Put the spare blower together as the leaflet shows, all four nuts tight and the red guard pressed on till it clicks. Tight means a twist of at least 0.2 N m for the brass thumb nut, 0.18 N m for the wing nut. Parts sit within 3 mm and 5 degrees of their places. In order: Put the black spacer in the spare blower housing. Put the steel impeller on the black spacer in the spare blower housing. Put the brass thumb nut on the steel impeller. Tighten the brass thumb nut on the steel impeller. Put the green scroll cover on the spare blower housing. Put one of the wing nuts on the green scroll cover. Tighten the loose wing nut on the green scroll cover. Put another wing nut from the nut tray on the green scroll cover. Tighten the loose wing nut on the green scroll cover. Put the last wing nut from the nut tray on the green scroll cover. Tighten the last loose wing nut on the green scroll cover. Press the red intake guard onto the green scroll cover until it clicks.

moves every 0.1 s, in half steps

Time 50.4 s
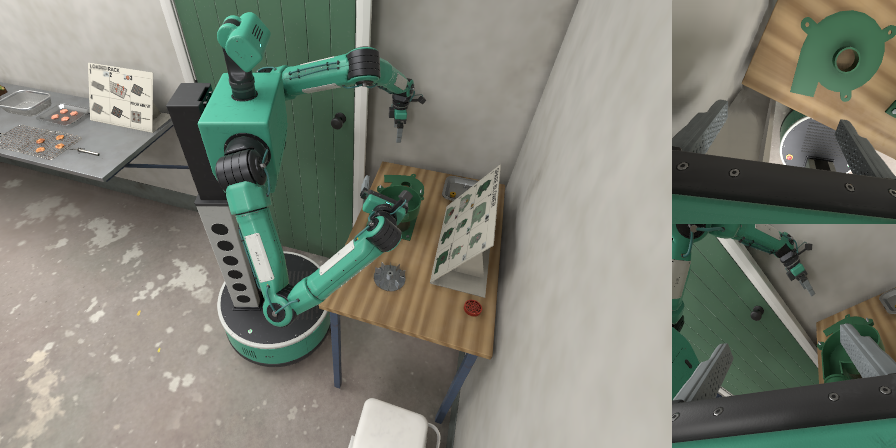C546 R533687467510511599591540486110e458742398 L562738612500600500499500400110e518632546

R498498502 L498498502
R498494502 L498494502
R498482502e504484500 L498484502e502488502
R498468502e502468502 L498470502e504472502
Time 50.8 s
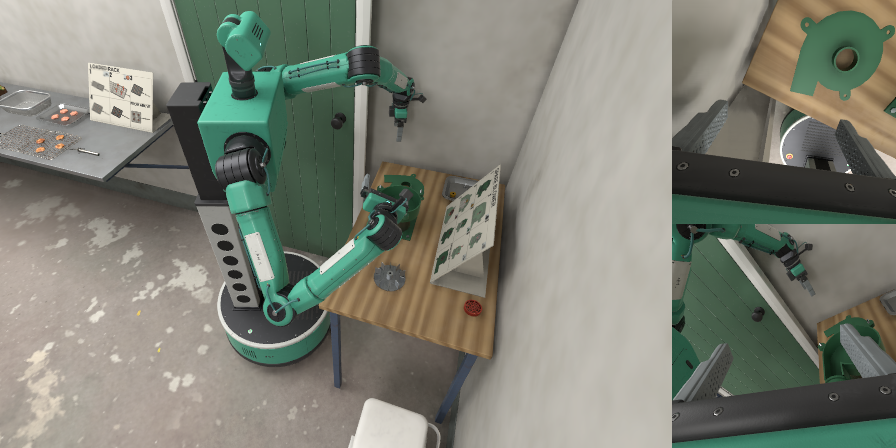C546 R533685467510511599591540486110e458741398 L562736612499600500499500400110e518631546

R496454502e502456502 L498456502e502460502
R496446504e508452498 L496446502e500456500
R498446502e510454498 L496446502e500458500
R498452502e506456500 L498452502e502462500
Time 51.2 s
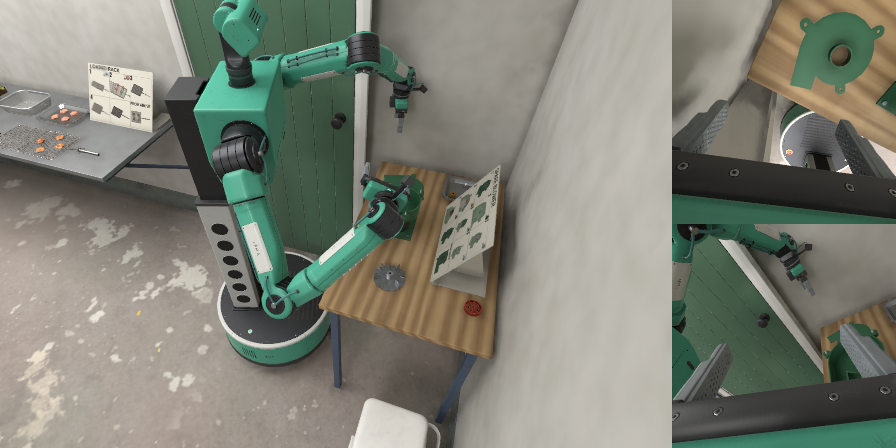C546 R533674467510511599591540486110e459731398 L562725613499600500499500400110e518621546

R498458502e502458502 L500458500e502464500
R498458502e502458502 L498458500e502462500
R498512502e492502506 L498512502e508508504
Re502530502 L498530502e502534502
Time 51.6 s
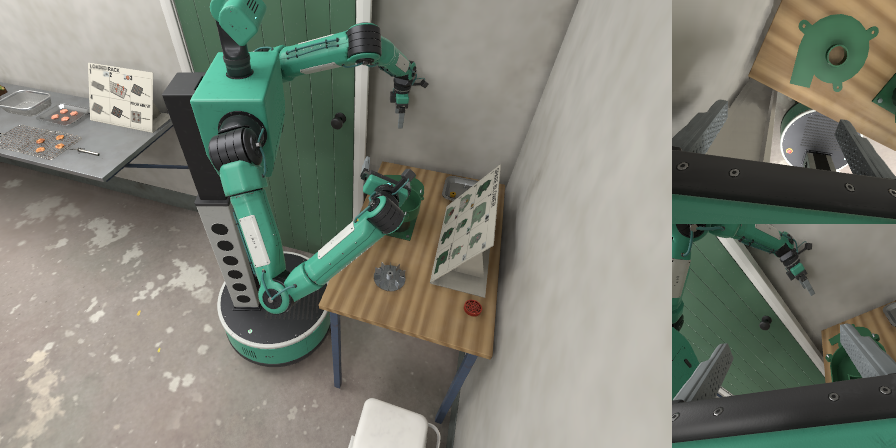C546 R533671467510511599591539486110e458725398 L562721613500600500499500400110e518616547

Le498530500
hold
hold
R494498504 Le502492510
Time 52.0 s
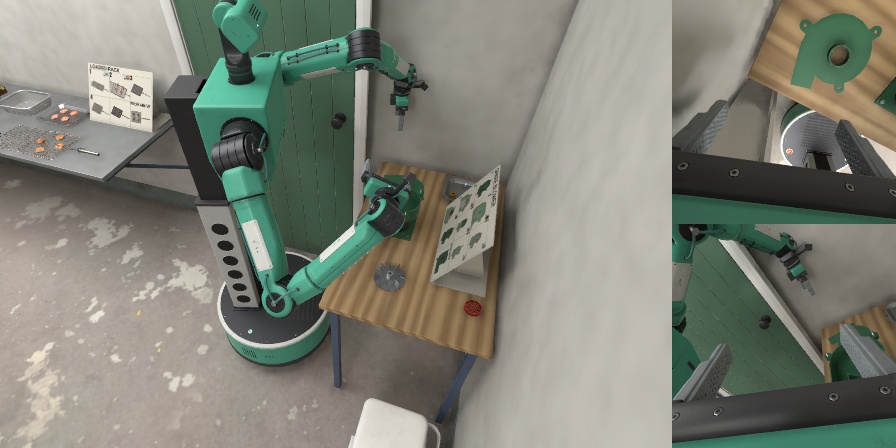C546 R533673467510511599591540486110e459728398 L562723613499600500499500400110e518619546

Le500474528
Le498460542
Le498456550
Le498464542
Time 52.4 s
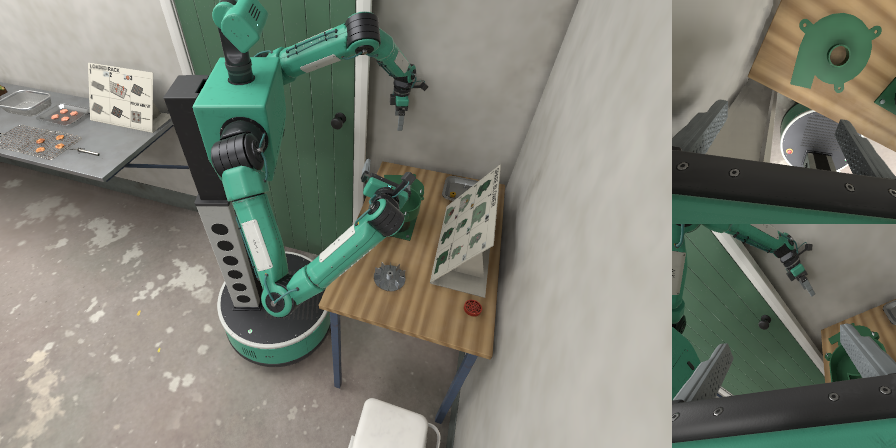C546 R533673467510511599591540486110e459728398 L562724613500600500499500400110e517611554

hold
hold
hold
hold
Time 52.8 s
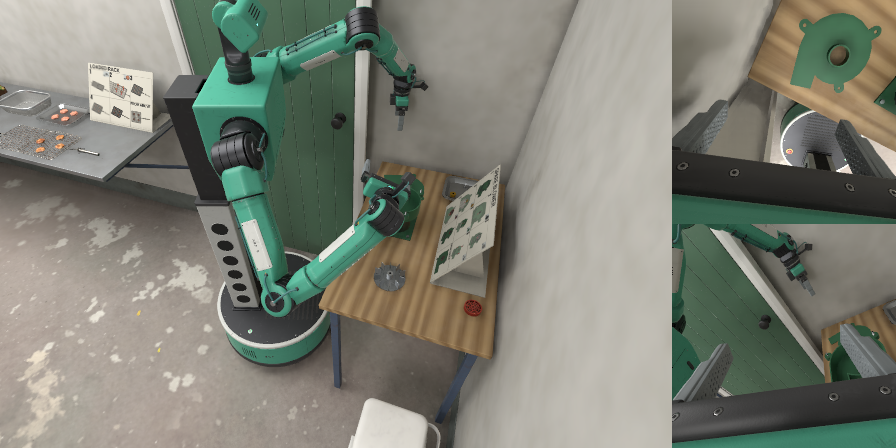C546 R533673467510511599591540486110e459728398 L562723612500600500499500400110e517608556

hold
R496494504 L496496502
R496484502e504486500 L496484502e502488504
R498468502e504468500 L498468502e502472504
R498452502e506456500 L498454502e502460502
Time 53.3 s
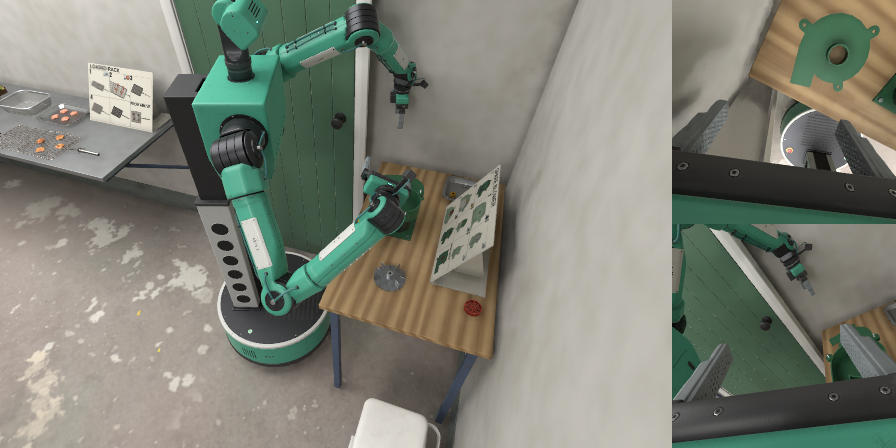C546 R533670467510511599591540486110e459725398 L562720613499600500499500400110e517605557

R496446502e508452500 L496446502e500458498
R496448502e508454500 L498448502e500458498
R498452502e506456500 L498454502e502462500
R498462504e502460502 L498464502e506466504
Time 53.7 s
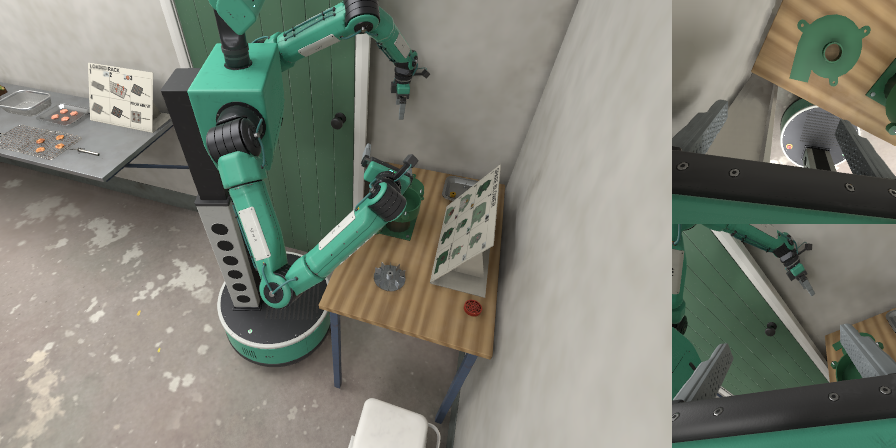C546 R533659467510511599591540486110e460715397 L562709612500600500499500400110e516595556

R498476504e496470506 L498478502e508476506
hold
hold
L498498502
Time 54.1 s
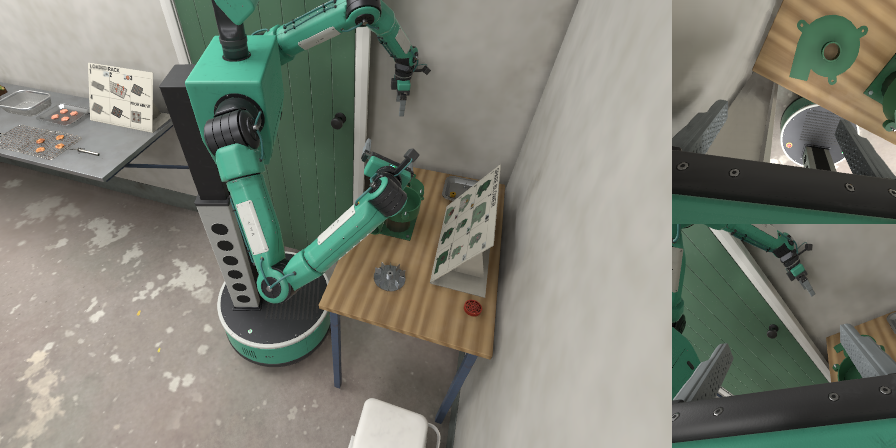C546 R533656467510511599591540486110e459712398 L562707613499600500499500400110e517591557

hold
hold
B500500498
B501500492
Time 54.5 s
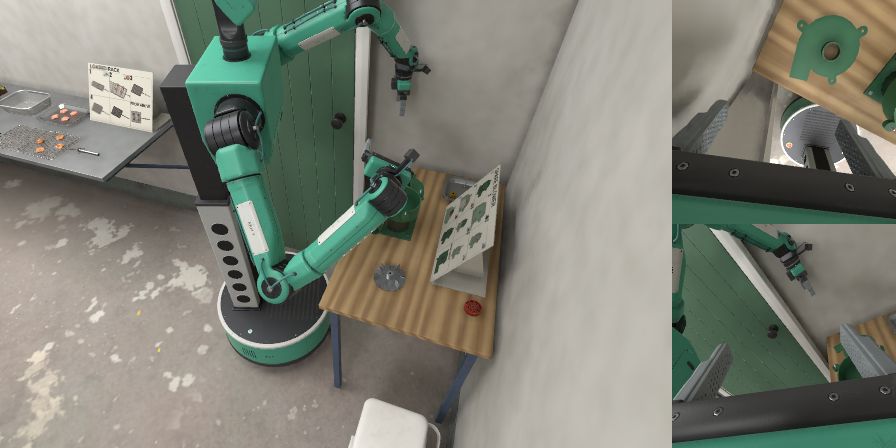C546 R533656467510511599591540486110e459712398 L562707612500600500499500400110e517591557

B502500484
B502500475
B503500466
B504500458
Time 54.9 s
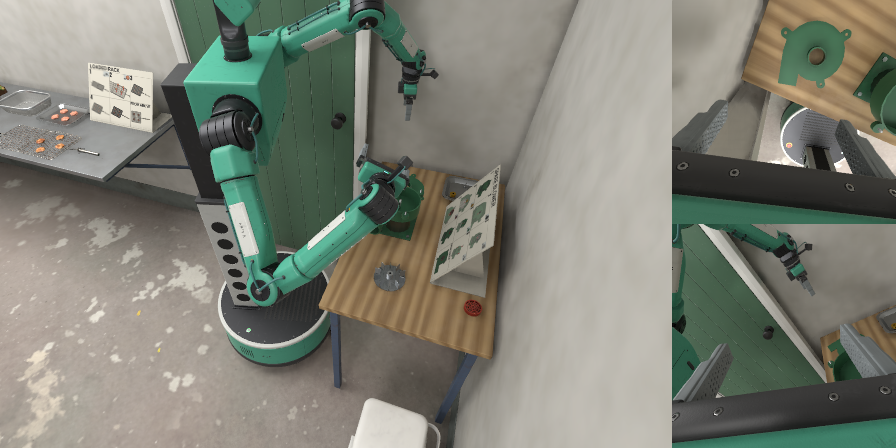C546 R530656459517511598590540480110e451712395 L569707602500600500492500400110e520591549

B505500450
B505500443
B506500437
B506500431
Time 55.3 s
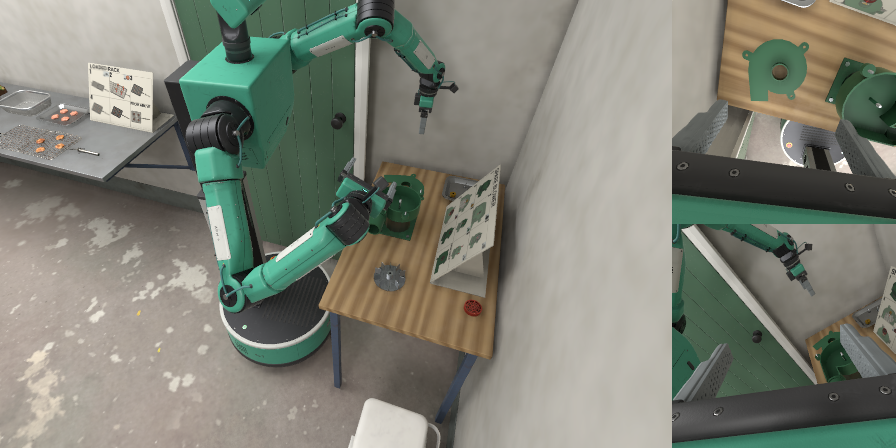C546 R520656441533511594585540465110e432712391 L583707575499600500475500403110e525591531

B507499427
B507499423
B508500420
B508500417
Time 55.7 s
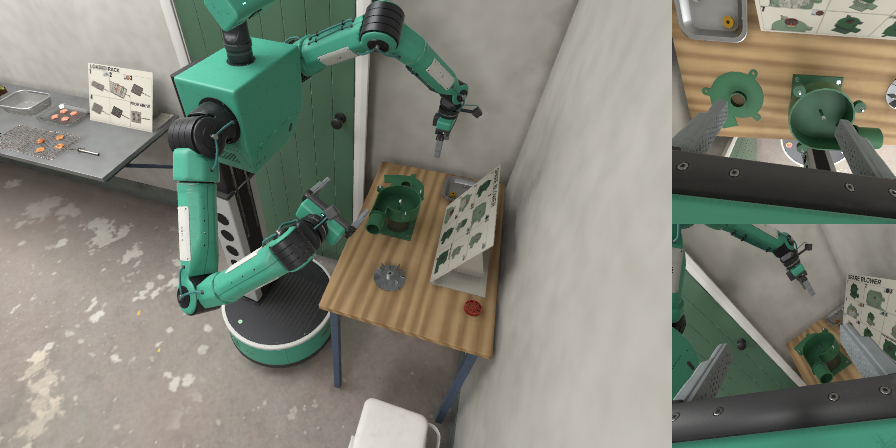C546 R502656418553511584575540447110e404712390 L593707535499600500454500411110e527591506

B508500416
B507499416
B508499417
L498498504 B508500418
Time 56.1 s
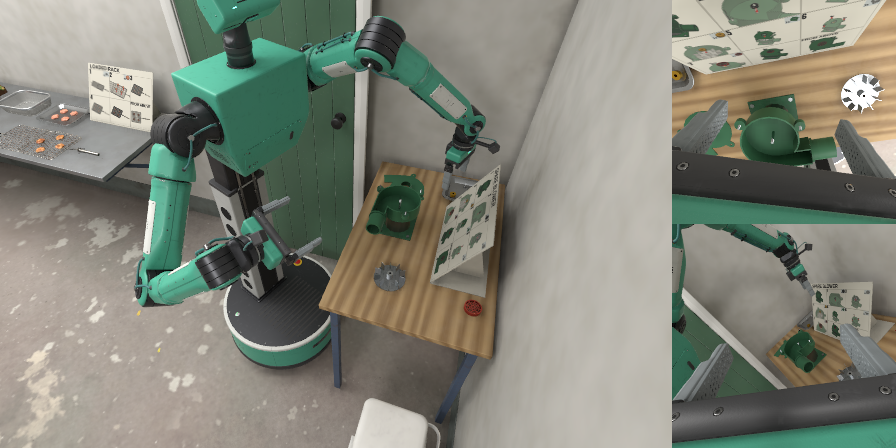C546 R476656400572511568560540430110e375712396 L594707490499600500434500425110e523591478

B507500421
B507499425
B507500430
B506500435
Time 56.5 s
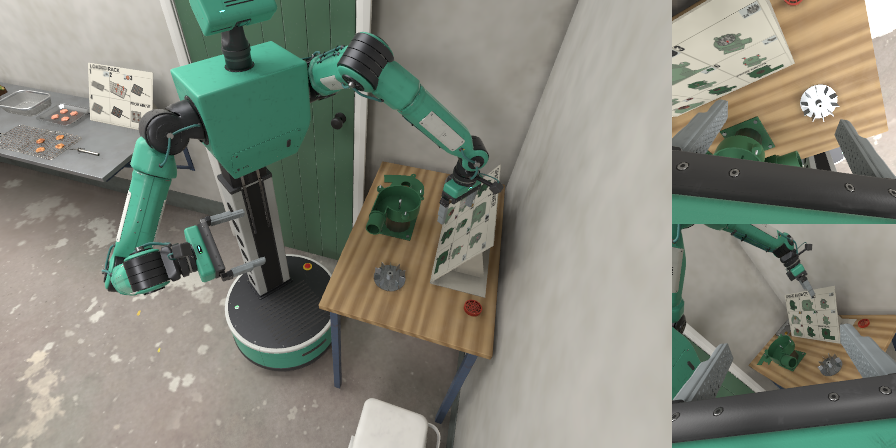C546 R450656388586511550543540419110e351712407 L585707451500600500419500442110e513591455

B505500440
B505500448
B504500454
B504500463
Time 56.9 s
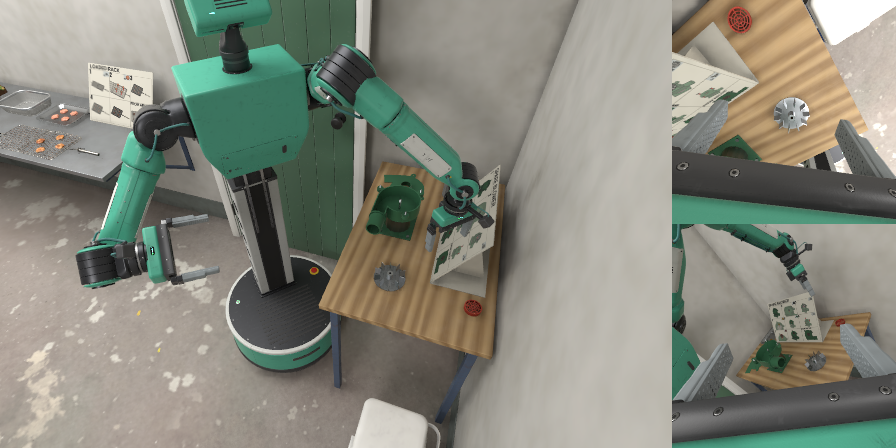C546 R431656384593511536529540413110e336712419 L574707424500600500410500456110e503591439

B503500471
B502500480
B501500489
hold
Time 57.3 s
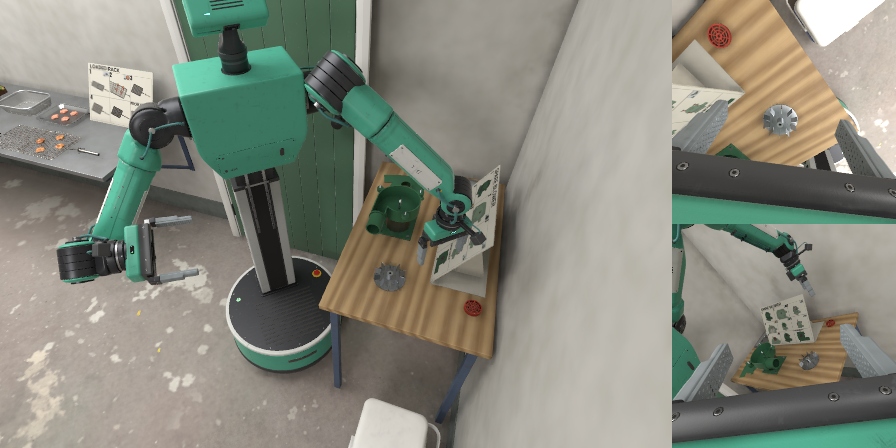C546 R422656383595511530523540411110e330712424 L568707414500600501408500461110e499591434

hold
hold
hold
hold
E505499
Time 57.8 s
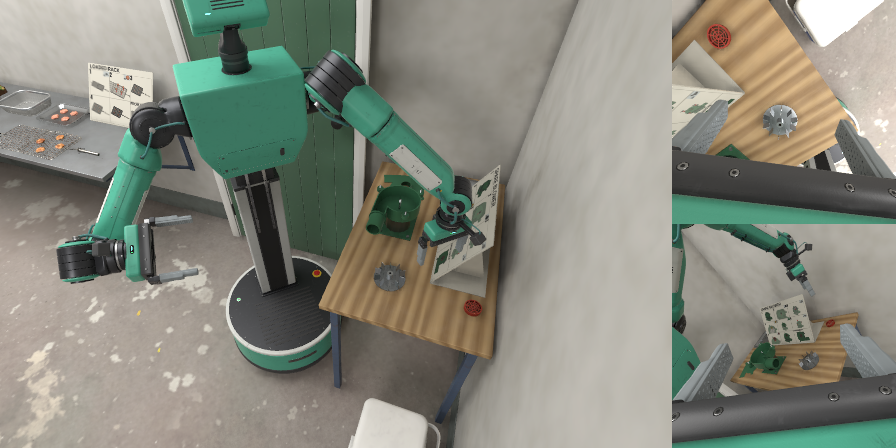C546 R423656383595511530523540411110e330712424 L568707414500600500408500461110e499591434

E523497
E552494
E585490
E615486
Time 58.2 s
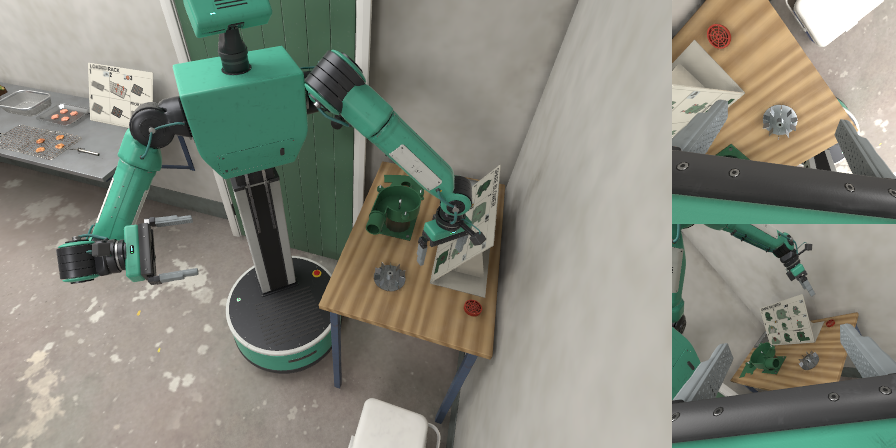C546 R423656383595511530523540411110e330712424 L568707414500600500408500461110e499591434

E638482
E653480
E658480
E654481
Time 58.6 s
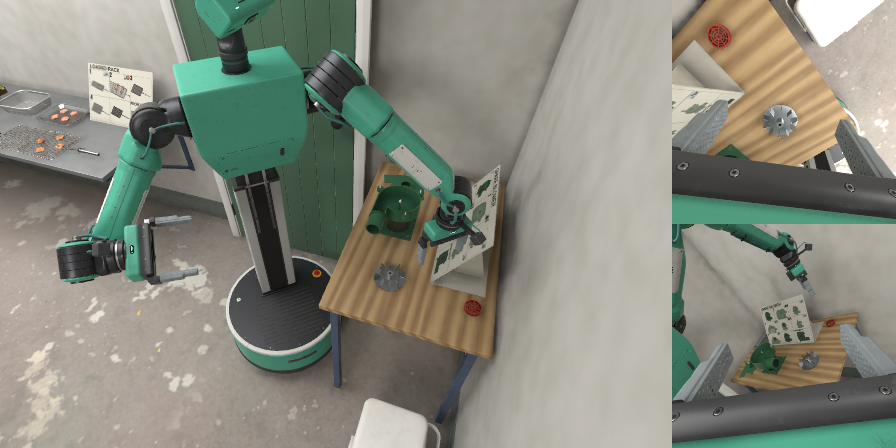C546 R423656383595511530523540411110e330712424 L568707414500600500408500461110e499591434

E639483
E614486
E582490
E548494
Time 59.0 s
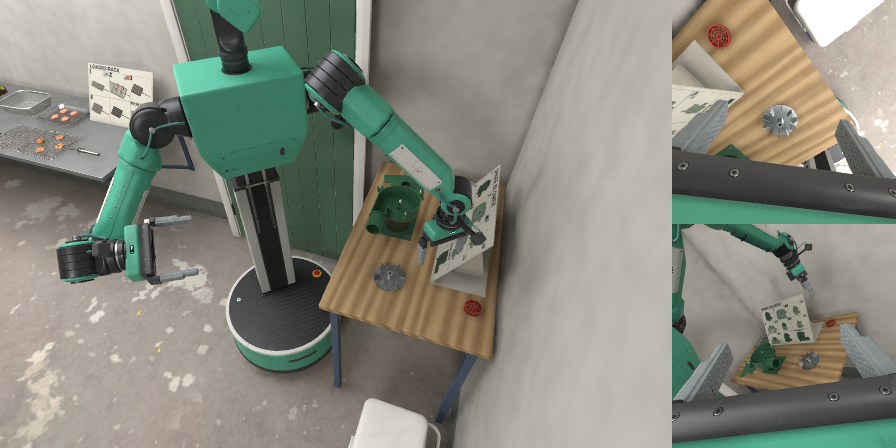C546 R423656383595511530523540411110e330712424 L568707414500600500408500461110e499591434

hold
hold
hold
hold
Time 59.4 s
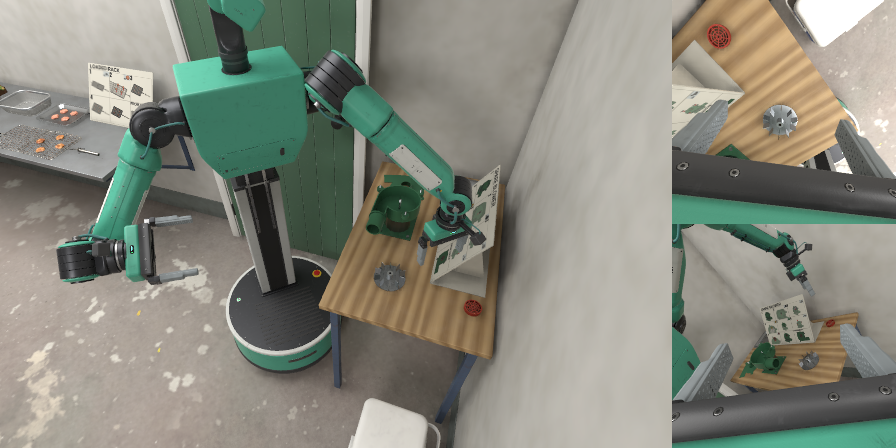C546 R423656383595511530523540411110e330712424 L568707414500600500408500461110e499591434

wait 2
L501500504
L506504510502500499500
L513514524505500495500
L525530543510500492500e511526488
L536544564517500490500e518538484
